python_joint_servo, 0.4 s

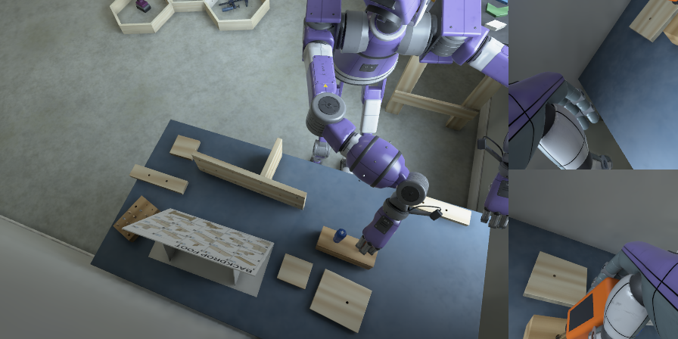R joints 118 -1 -97 56 56 -86 96, 665 16 215, 4 1 -100, 81 -59 3, 34, tips -1 19 122, 18 65 124, 5 71 125, -10 74 122. L joints 102 61 -59 107 61 -84 13, 556 306 288, 3 33 -94, -94 34 8, 44, tips 15 -17 124, 21 -76 125, 4 -76 126, -13 -76 122. Torso joints 420. Base. Camera 894 -229 1194, -40 -12 -91, -13 99 -8
right.servo_j([2.065, -0.011, -1.685, 0.975, 0.978, -1.502, 1.674])
right.gripper.move(0.034)
right.move_thumb(-0.001, 0.019, 0.122)
right.move_index(0.018, 0.065, 0.124)
right.move_middle(0.005, 0.071, 0.125)
right.move_ring(-0.010, 0.074, 0.122)
left.servo_j([1.775, 1.068, -1.025, 1.859, 1.066, -1.465, 0.229])
left.gripper.move(0.044)
left.move_thumb(0.015, -0.017, 0.124)
left.move_index(0.021, -0.076, 0.125)
left.move_middle(0.004, -0.076, 0.126)
left.move_ring(-0.013, -0.076, 0.122)
torso.move(0.420)
base.move(0.000, 0.000, 0.000)

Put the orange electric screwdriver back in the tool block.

right.servo_j([2.010, -0.014, -1.699, 0.966, 0.939, -1.470, 1.698])
right.gripper.move(0.018)
right.move_thumb(0.019, 0.072, 0.098)
right.move_index(0.020, 0.037, 0.111)
right.move_middle(0.005, 0.053, 0.118)
right.move_ring(-0.009, 0.068, 0.120)
left.servo_j([1.775, 1.069, -1.025, 1.861, 1.066, -1.465, 0.229])
left.move_thumb(0.015, -0.016, 0.124)
left.move_middle(0.004, -0.076, 0.125)
left.move_ring(-0.013, -0.077, 0.122)
